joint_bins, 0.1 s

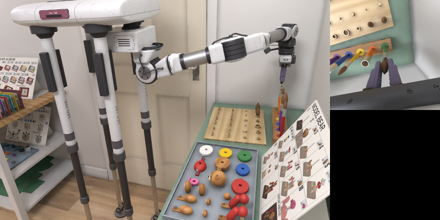R joints 3 105 -95 62 -75 92 -120, 804 312 212, 0 1 -100, 1 100 1, 15. Torso joints 643. Base. Camera 686 -1002 615, -33 85 -41, 94 33 -6

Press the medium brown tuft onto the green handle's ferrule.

127 128 127 127 128 128 128 0 128 128 128 128
